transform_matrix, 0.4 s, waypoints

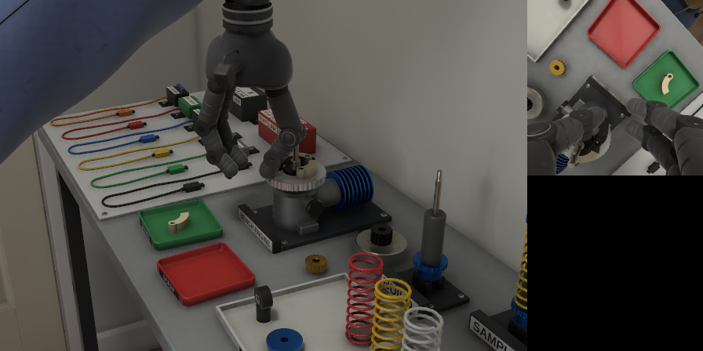R 510 266 109, 0 0 -100, -85 53 0, 25, tips 0 -24 176, 15 23 178, -15 23 178. Camera 421 -615 529, 11 89 -45, 99 -12 -1
matrix: -0.526 -0.850 0.004 0.510 -0.850 0.526 0.004 0.266 -0.006 -0.001 -1.000 0.109; gripper: 0.025; thumb: 0.000 -0.024 0.176; index: 0.015 0.023 0.178; middle: -0.015 0.023 0.178

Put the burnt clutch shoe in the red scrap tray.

matrix: -0.636 -0.772 0.004 0.523 -0.772 0.636 0.004 0.271 -0.006 0.000 -1.000 0.109; gripper: 0.026; thumb: 0.000 -0.025 0.176; middle: -0.015 0.023 0.179
